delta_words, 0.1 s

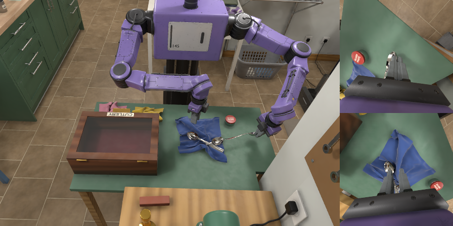R 150 829 733, 0 100 0, 51 0 86, 18. L 450 872 687, -12 97 20, 40 23 -88, 4. Base. Camera 931, 3 73 68, 100 -4 0

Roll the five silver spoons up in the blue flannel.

R left 21 up 11 near 4 ccw 2 open 6 L right 8 down 7 away 15 tipaway 4 ccw 9 tipleft 2 open 1 B500500500
